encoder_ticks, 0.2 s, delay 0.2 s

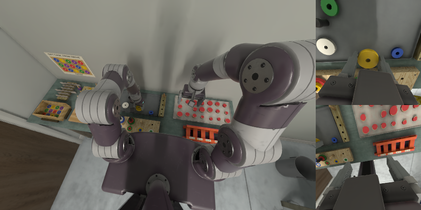R joints -16 11 5 128 0 37 16, 346 -106 319, 0 0 -100, 0 -100 0, 94. L joints 5 26 69 69 0 17 -20, 399 221 62, 1 0 -100, -24 -97 0, 54. Torso joints 835. Base. Camera 7 11 872, 47 7 -88, 16 -99 0
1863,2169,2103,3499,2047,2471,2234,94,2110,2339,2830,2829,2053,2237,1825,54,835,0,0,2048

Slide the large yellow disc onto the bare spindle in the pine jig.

1863,2173,2106,3498,2048,2464,2233,94,2037,2116,2931,3007,2052,2189,1951,44,838,0,0,2048
